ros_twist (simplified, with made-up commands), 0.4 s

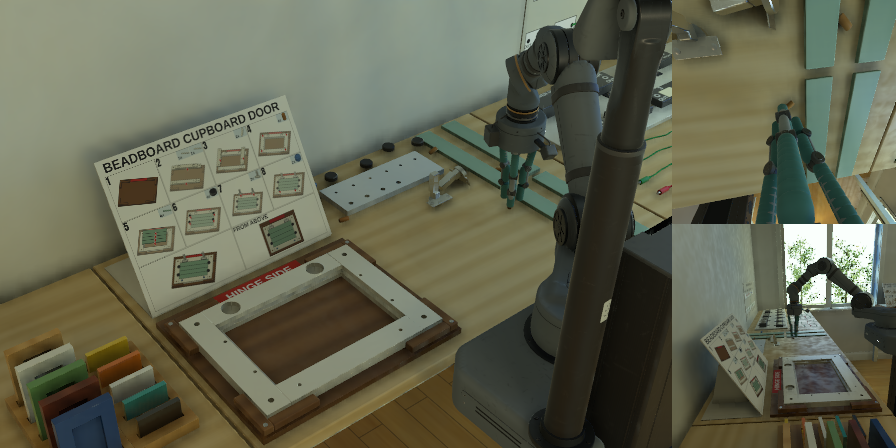R 507 -355 819, 2 -4 -100, 59 -80 5, 22. Base. Camera -552 945 1906, 64 -50 -58, -62 -79 0

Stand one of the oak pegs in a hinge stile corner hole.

twist: {linear: {x: 0.003, y: 0.002, z: -0.027}, angular: {x: -0.01, y: -0.01, z: -0.01}}
gripper: {position: 0.022}
cmd_vel: {linear: {x: 0.000, y: 0.000}, angular: {z: 0.000}}
